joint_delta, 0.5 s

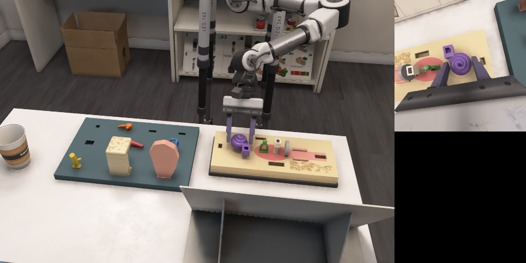R joints -60 97 97 113 117 62 -63, 821 30 72, 57 0 -82, 0 -100 0, 53. Torso joints 518. Base. Camera 1654 15 813, -75 -10 -65, -13 99 0

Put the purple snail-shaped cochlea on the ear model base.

R501489513500518495493490
